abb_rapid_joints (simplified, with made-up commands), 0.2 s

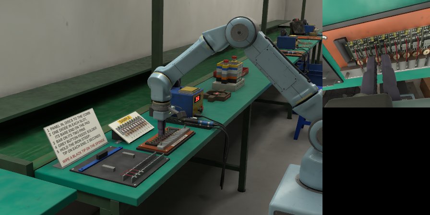R joints 1 41 7 90 -22 58 -8, 624 32 44, 0 -1 -100, 1 -100 1, 8. Torso joints 378. Base. Camera -7 1282 546, 43 -86 -28, -89 -45 1
MoveAbsJ [1.0,40.7,6.9,90.0,-22.0,57.9,-7.8], v10, fine, tool0;
g_MoveTo 8.0;
Set_torso [378.0];
Set_base [0.0,0.0,0.0];

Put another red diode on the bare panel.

MoveAbsJ [-4.1,40.6,6.9,90.4,-21.5,57.6,-2.8], v300, fine, tool0;
g_MoveTo 8.4;
Set_base [0.0,-0.2,0.0];
